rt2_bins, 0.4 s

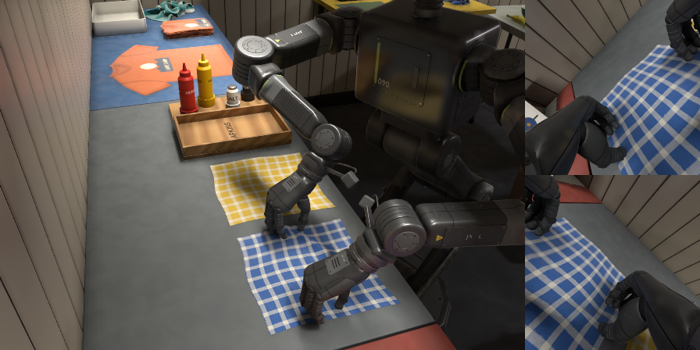R 487 52 15, 1 0 -100, 97 -23 1, 30, tips 15 13 125, 21 57 126, 4 59 126, -12 55 122, -27 56 109. L 571 245 15, 1 0 -100, -84 55 -1, 28, tips 15 -14 125, 21 -59 126, 4 -55 126, -12 -53 122, -28 -57 109. Base. Camera 997 601 688, -51 -64 -57, -78 62 0

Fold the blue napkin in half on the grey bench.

0 131 127 128 128 128 128 193 129 132 128 128 127 128 128 125 128 128 125 128 128 125 128 132 126 128 128 128 128 231 129 116 127 127 133 127 128 129 127 128 129 128 128 130 128 128 128 128
